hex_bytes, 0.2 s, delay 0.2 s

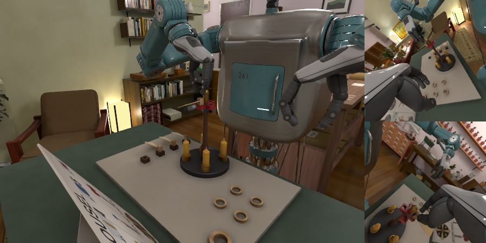R 46 127 579, 0 100 0, 62 0 -78, 0, tips 15 35 124, 17 56 126, 6 44 74. L 240 147 386, 0 100 0, 92 0 -38, 36, tips 15 -21 124, 24 -72 125, 7 -72 125. Base. Camera 382, -1 36 93, 100 2 0

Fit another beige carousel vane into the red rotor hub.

800800800800800800CCC8008008008008008008008008008008008008008008009E7800800800800800800800800800800800800
